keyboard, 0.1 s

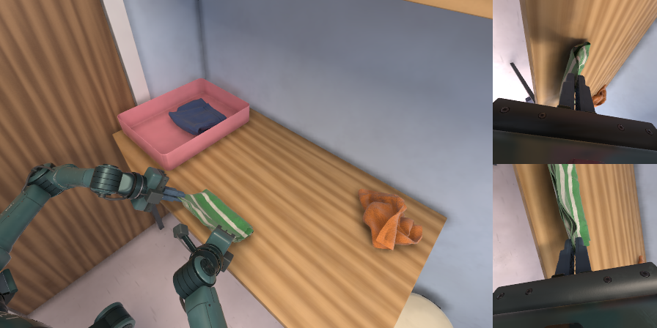R -50 630 334, 17 66 73, 50 -70 51, 4. L -186 628 466, 66 69 29, 50 -70 52, 4. Base. Camera 1475, 1 72 69, 100 -2 0

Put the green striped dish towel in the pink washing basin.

R> r7 x2 L> r8 x2
